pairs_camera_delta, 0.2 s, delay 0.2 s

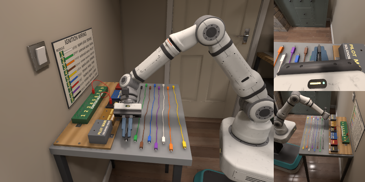R -40 167 673, -3 90 -43, -100 -3 2, 11. Base. Camera 1350, -4 -89 -46

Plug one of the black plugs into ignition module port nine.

position x=-16 y=-97 z=+4 rotation rx=+13.0 ry=-15.7 rz=+3.8 grip=-11 | base forward=+0 left=+0 turn_left=+0.0
